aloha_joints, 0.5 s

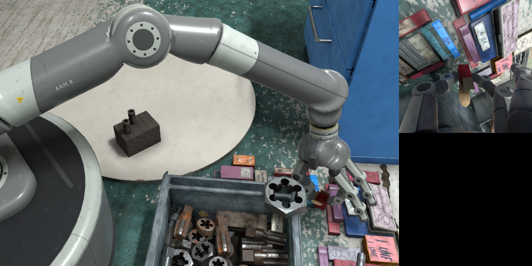R joints 12 67 -27 56 -9 66 26, 701 -384 96, -6 -29 -96, 32 -91 26, 23, tips 0 -26 175, 30 105 171, 0 21 177, -30 105 171. Torso joints 7. Camera 102 -667 929, 43 55 -72, 78 -62 0
[0.218, 1.165, -0.464, 0.984, -0.155, 1.148, 0.456, 0.15, 0.000, -0.026, 0.175, 0.030, 0.105, 0.171, 0.000, 0.021, 0.177, -0.030, 0.105, 0.171, 0.007]

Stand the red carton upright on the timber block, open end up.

[0.049, 1.004, -0.449, 1.266, -0.061, 0.918, 0.629, 0.06, 0.000, -0.024, 0.175, 0.030, 0.105, 0.171, 0.000, 0.017, 0.176, -0.030, 0.105, 0.171, 0.007]
